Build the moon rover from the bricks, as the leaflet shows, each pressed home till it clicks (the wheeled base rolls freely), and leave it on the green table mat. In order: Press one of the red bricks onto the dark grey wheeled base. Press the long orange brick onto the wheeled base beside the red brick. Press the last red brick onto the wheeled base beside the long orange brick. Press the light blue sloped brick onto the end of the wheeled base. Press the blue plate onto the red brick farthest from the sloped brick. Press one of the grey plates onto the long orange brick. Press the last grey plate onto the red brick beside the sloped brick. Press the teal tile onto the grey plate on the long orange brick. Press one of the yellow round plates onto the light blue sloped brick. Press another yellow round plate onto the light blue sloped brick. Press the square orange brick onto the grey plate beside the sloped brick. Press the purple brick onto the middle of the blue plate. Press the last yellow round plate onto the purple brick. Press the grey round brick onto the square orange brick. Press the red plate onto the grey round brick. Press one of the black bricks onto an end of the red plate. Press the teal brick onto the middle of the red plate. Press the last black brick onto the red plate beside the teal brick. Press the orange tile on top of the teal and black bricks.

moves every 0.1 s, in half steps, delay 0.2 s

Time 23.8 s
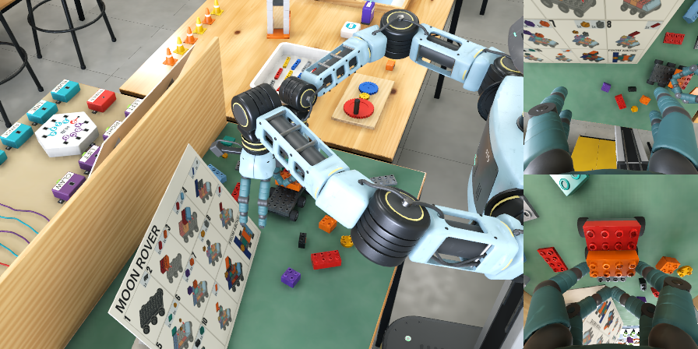C545 R504751495487594469591499458057t518466630i519539631m481505625r481495625e574688554 L489708443500600500522500597112t519566631i519434631m481434631r481566631e539665386

R502506500
R502506500
R504508498
R502510500
R502512500
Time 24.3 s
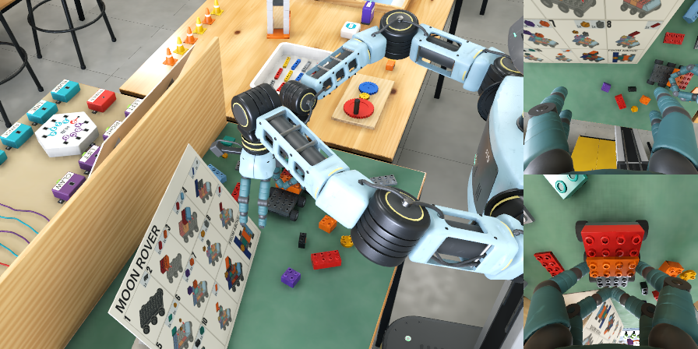C545 R504753495487594469591499458057t518466630i519539631m481505625r481495625e574688554 L489708443500600500522500597112t519566631i519434631m481434631r481566631e539666386

R502516498
R502520498
R502522498
R502522498498500496500
R502520500497500494500
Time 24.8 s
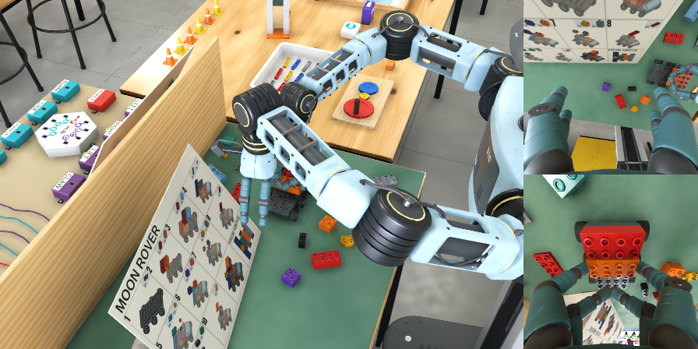C545 R503754495486594469591499457056t518466630i519539631m481505625r481495625e574688554 L489708443500600500522500597112t519566631i519434631m481434631r481566631e539666386

R502516500
hold
R504506500498500500500
R506498499500500502500
R506498499500500504500
